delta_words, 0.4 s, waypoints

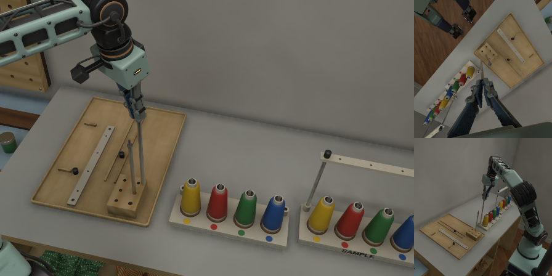R -113 652 702, 13 98 14, -75 1 66, 5. Base. Camera 1028, 4 72 69, 100 -6 0

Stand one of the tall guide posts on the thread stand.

R right 142 up 29 away 25 cw 5 close 5 B500500500
